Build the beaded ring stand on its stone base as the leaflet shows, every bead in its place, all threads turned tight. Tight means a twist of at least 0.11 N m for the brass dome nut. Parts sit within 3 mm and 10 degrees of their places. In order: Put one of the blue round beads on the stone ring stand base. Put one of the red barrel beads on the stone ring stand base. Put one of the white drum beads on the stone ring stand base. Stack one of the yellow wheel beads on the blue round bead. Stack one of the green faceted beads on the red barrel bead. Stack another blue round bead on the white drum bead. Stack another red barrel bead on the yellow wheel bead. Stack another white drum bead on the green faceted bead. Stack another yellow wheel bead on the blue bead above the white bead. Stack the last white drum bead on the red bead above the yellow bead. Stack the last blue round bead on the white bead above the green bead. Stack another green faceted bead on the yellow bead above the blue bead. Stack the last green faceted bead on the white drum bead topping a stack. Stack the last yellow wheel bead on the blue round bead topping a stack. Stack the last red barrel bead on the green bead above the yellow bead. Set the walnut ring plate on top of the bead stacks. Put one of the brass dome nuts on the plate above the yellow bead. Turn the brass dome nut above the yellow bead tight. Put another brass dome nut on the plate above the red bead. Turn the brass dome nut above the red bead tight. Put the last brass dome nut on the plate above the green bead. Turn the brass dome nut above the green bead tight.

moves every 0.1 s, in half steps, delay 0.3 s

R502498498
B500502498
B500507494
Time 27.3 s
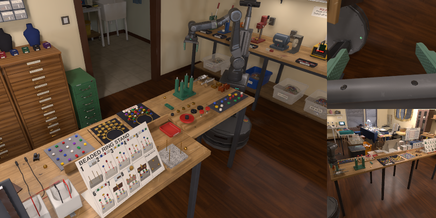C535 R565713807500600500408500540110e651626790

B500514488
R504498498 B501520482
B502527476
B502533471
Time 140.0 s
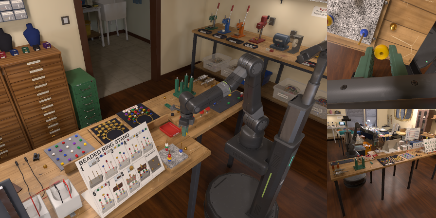C535 R529731517500600501542499591025e609632539

hold
hold
hold
hold
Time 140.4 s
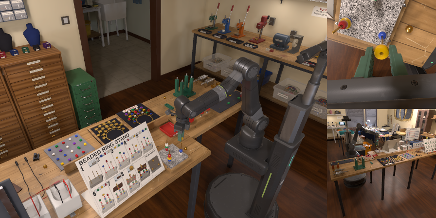C535 R525732513500600500542500591025e606634537

R502498504
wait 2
R502500502
hold
R502500502
R506512499
R510522497
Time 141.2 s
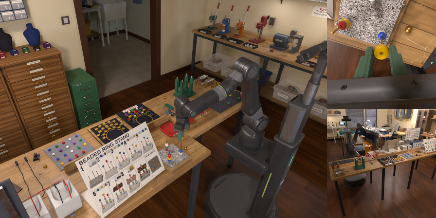C535 R525732513500600500542500591025e606634537

R508520499
R504516500
R502522502
R500532502
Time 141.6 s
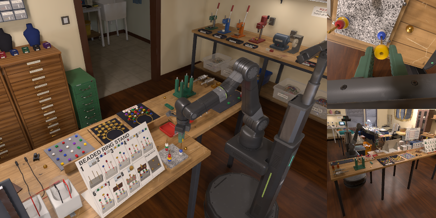C535 R527736513500600500542500591025e605634536

R500546502
R500558502
R502550502
R502536502
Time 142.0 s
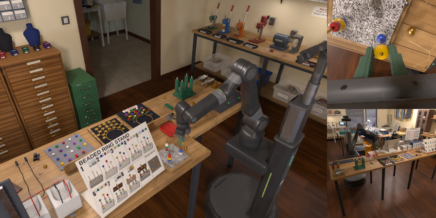C535 R527743513500600500542500591025e602636534

R502518500
hold
hold
hold
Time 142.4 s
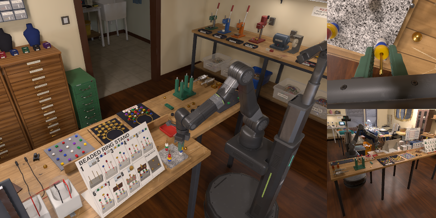C535 R526752513500600500542500591025e598638532

hold
R502498502500500500510
R502498502500500500509
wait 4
R500494500
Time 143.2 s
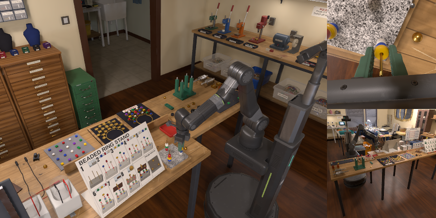C535 R527752513500600500542500591034e599638532

R500468500
R504438504500500500494
R514414516
R527408533
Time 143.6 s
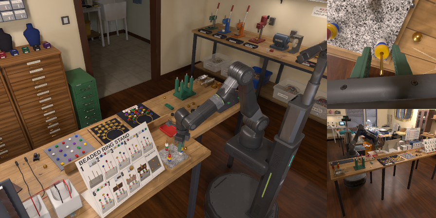C535 R526749513500600500542500591034e600637533

R550432560
R572466584
R578482595
R578488597
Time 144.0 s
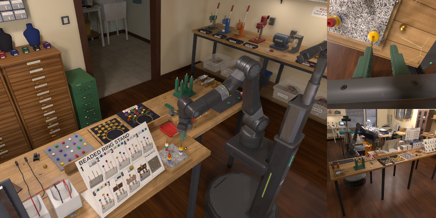C535 R533732520500600500542500591028e613630541

R578498599
R578506599
R576512599
R576516601
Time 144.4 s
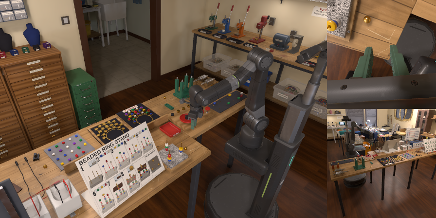C535 R550729541500600500542500591028e630625552

R576518601
R574518600
R574518600
R574518600
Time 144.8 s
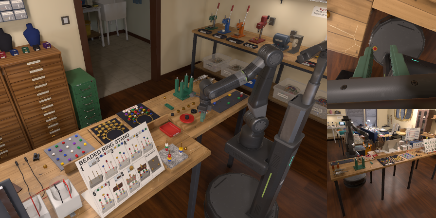C535 R567732563500600500542501591028e644623558

R574518600
R574518600
R574518600
R576518601
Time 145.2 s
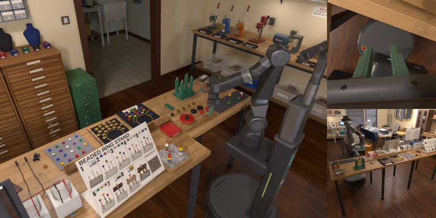C535 R583736585500600499542501591028e652624557

R574518602
R574518602
R574518602
R574518600
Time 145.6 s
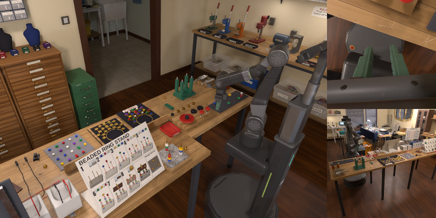C535 R602741610499600499542501591028e650623556

R574518600
R574518602
R576518603
R576518603
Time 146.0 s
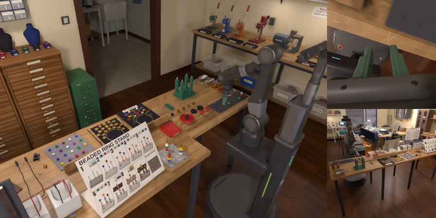C535 R618744632499600499542501591028e641624565

R576518601
R576520601
R574520600
R574518602
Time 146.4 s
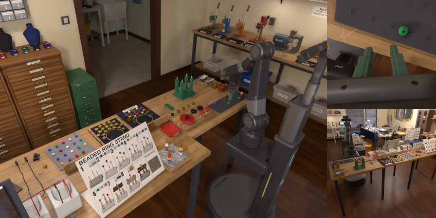C535 R632748651499600499542501591028e638627584

R576518601
R576518601
R574518600
R572518596
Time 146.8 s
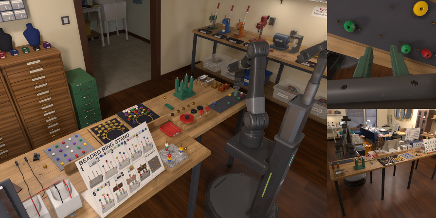C535 R649752674499600500542501591028e641633603

R562516581
R546512561
R523506533
hold
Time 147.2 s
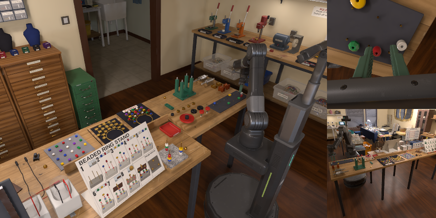C535 R664756694499600499542501591028e647643621

R500498498
hold
hold
hold
